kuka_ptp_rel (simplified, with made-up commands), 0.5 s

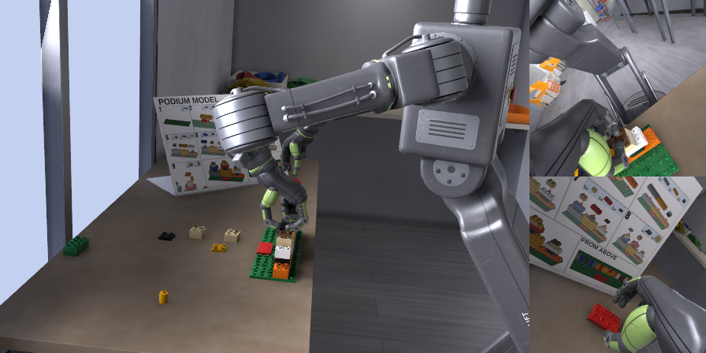R joints 55 58 -77 74 38 -56 78, 550 -476 797, -1 1 -100, 73 -68 -1, 45, tips 15 16 124, 24 76 125, 6 77 125, -10 41 66, -21 39 60. L joints 70 37 -96 100 108 -82 -105, 317 127 834, 0 -1 -100, 96 28 0, 2, tips 18 -33 107, 19 -55 108, 6 -43 74, -10 -41 66, -21 -39 60. Torso joints 444. Base. Camera -128 1256 1293, 39 -88 -27, -91 -42 6

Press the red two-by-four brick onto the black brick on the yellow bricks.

R: PTP_REL {A1 0.09, A2 -0.27, A3 -0.02, A4 -0.37, A5 0.07, A6 -0.03, A7 -0.18}
R: GRIP(44.7)
L: PTP_REL {A1 -1.54, A2 -0.90, A3 -0.35, A4 -2.71, A5 -0.96, A6 0.51, A7 -1.95}
L: GRIP(0.1)
L: SET_thumb({thumb_x 0.3, thumb_y -4.7, thumb_z -0.1})
L: SET_index({index_x -0.2, index_y 2.5, index_z -0.3})
